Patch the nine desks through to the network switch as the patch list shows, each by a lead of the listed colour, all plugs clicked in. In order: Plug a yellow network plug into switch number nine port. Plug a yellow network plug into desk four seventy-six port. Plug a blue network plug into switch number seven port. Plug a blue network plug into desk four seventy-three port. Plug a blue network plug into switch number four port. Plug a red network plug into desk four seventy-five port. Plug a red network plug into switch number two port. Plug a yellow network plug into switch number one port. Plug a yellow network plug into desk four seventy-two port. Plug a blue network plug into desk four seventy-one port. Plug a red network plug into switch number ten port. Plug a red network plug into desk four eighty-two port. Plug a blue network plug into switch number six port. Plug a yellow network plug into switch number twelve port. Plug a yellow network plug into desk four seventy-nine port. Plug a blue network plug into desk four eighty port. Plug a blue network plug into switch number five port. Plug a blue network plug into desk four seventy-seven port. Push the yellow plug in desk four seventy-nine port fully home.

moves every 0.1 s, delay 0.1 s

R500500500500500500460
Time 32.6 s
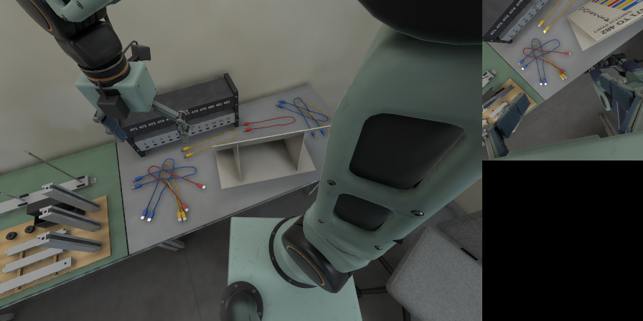C560 R449597322501600500600499497138e519499278

R502502505499499499460
R506504513498497498460
R511507524496494496460
R514509533494491494460
R516511538494490493460
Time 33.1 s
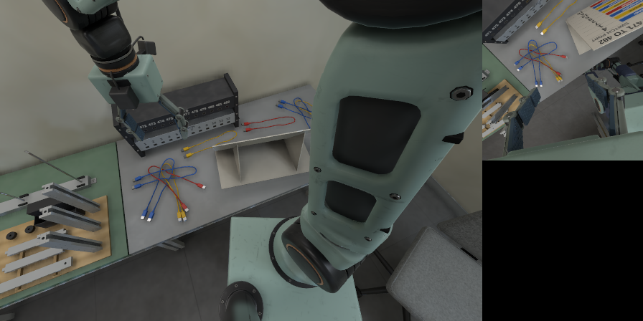C560 R452599329505600495600495504092e517501282

R517512540494490493460
R518511540494490492460
R518512541495490492467
R518512540496490491500
R518512540496491491500
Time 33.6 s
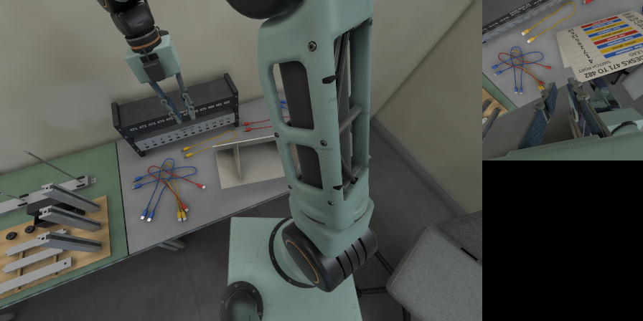C560 R462606351521597486595483524023e508509301

R517512539496491491500
R518513540497491491500
R517512537497491492500
R514509531498493493500
R510507523499495494500
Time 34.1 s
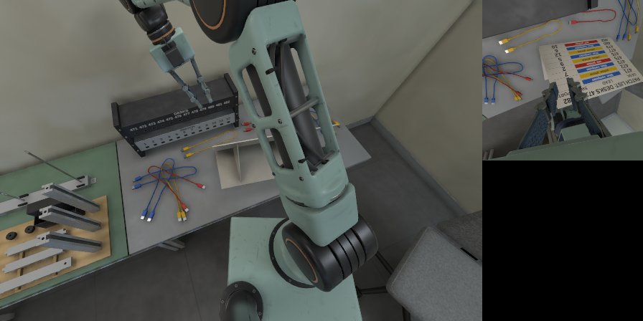C560 R471612372539591484586471541023e500524318

R506505515500496496500
R504503508
R502500503501499499500
hold
R499500499
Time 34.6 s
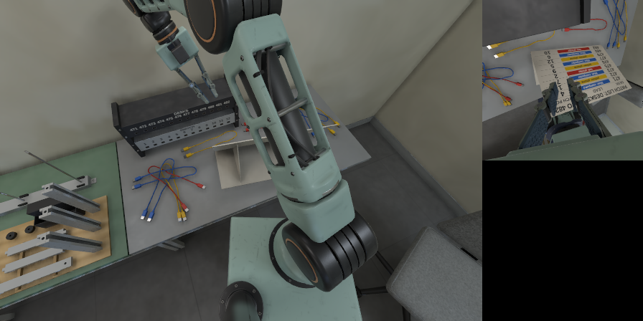C560 R474614378544588485583466545023e497530322

hold
hold
R500501500
R500504500e500505501
R500510500e500512501
R500517500e500518500
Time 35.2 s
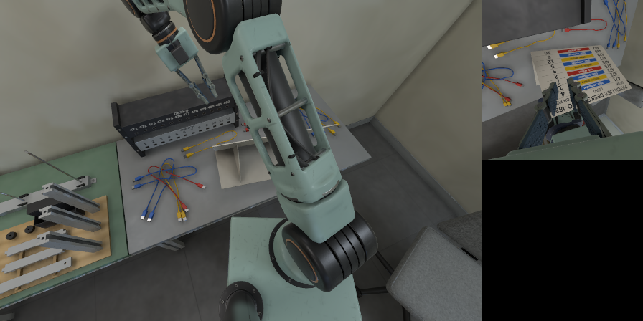C560 R474614377544588485582466545023e497530322

R500523500e500522501
R500527500e499524501
R500528500e499524501
R500524500e499523501
R500521500e500522500
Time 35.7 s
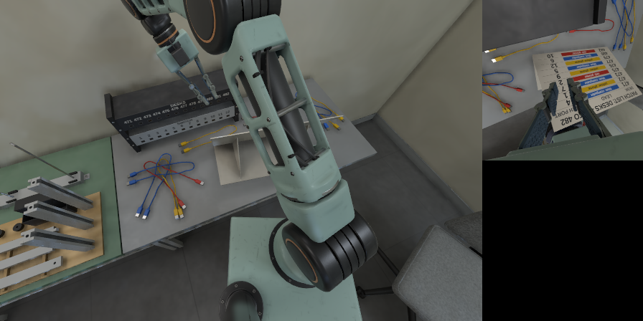C560 R474615377544588485582466545023e497530323

R500522500e500522500
R500522500e500522500
R500521500e500521500
R500520500e500521500
R500520500e500521500
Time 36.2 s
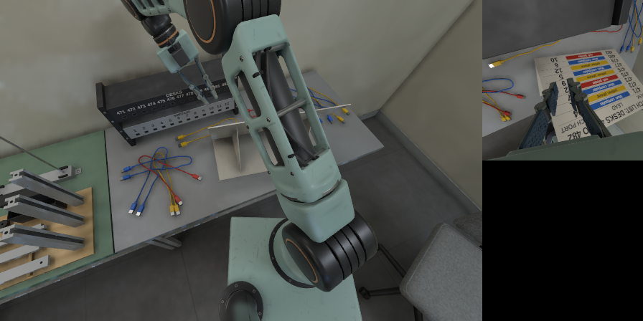C560 R474615378544588485582466545023e497530323

R500517500e500520500
R500510500e501515499
R500504500
hold
hold
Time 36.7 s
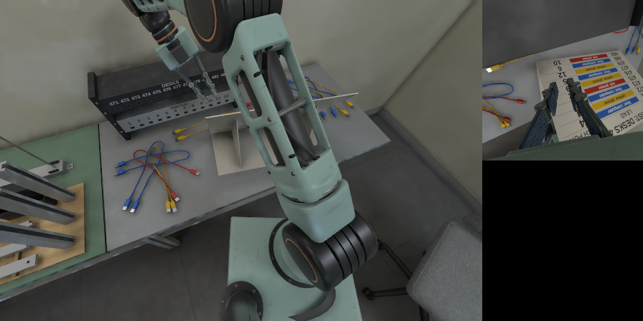C560 R474613378544588485582466545023e497530322

hold
hold
R495505499501494501500
R490509497503487503500
R485512495505479505500
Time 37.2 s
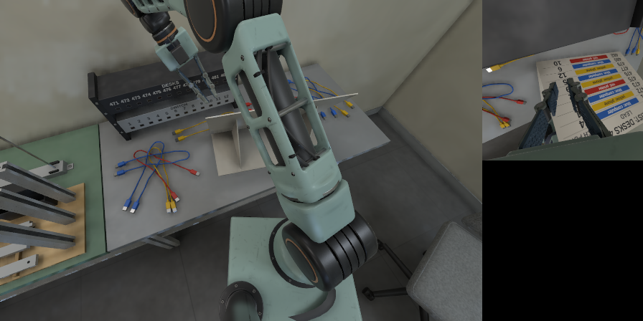C560 R473614377544589487581467548023e497529322

R482515495507474507500
R480518496506472509500
R479518496505470510500
R480518496505470510500
R480518495504470511500
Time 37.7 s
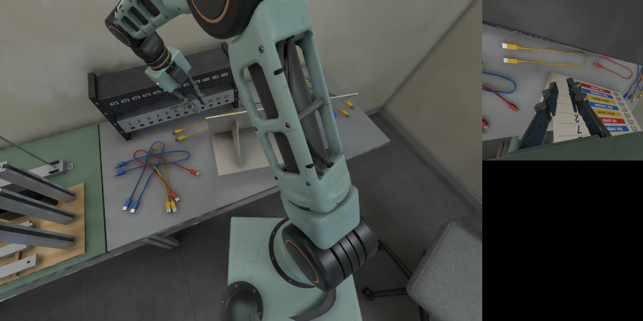C560 R463623375531594515555469578023e501519312

R481518497502471511500
R481519498501471511500
R481519498500471512500
R481519499499471512500
R481519500498471511500
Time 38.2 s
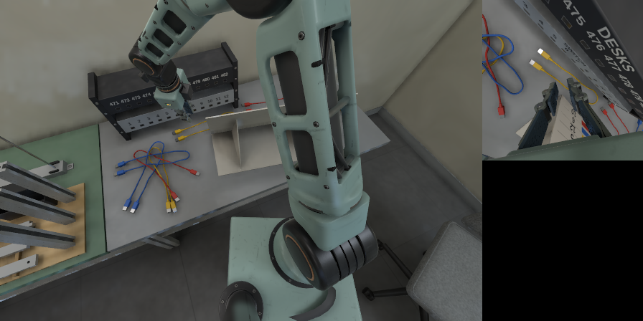C560 R453634373499596528510473596023e509514311

R481520500497472511500
R483517501497475510500
R486514501497478508500
R489510501497484506500
R494507501497491504500
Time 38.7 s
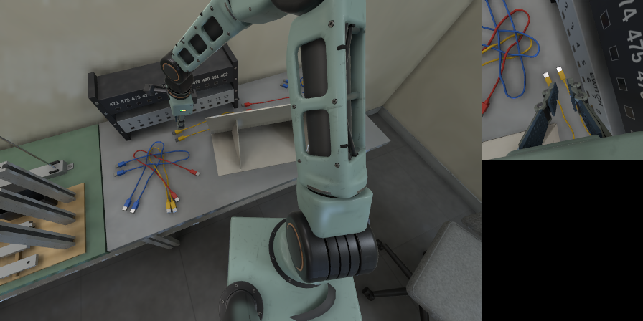C560 R443643373470594515467475591023e522523326

R497503501499496502500
hold
hold
hold
R501500500
